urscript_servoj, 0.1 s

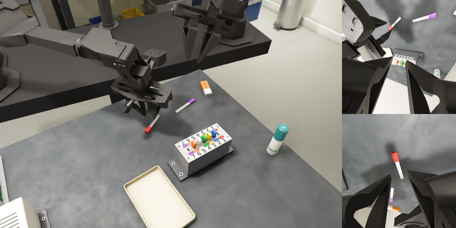R joints 46 51 39 12 84 -86, 438 -14 49, -8 21 -98, -74 -66 -8, 30. L joints 43 11 85 4 52 31, 439 108 196, 37 -41 -84, 24 91 -33, 24. Camera 878 -126 534, -63 25 -74, 37 93 -1
servoj([0.8105, 0.8963, 0.6839, 0.2016, 1.4670, -1.5078]) # right
rq_move(140) # right
servoj([0.7444, 0.1869, 1.4764, 0.0615, 0.9007, 0.5437]) # left
rq_move(163) # left

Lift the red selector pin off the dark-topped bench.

servoj([0.8106, 0.8964, 0.6859, 0.2015, 1.4612, -1.5078]) # right
rq_move(163) # right
servoj([0.7437, 0.1863, 1.4783, 0.0656, 0.8997, 0.5413]) # left
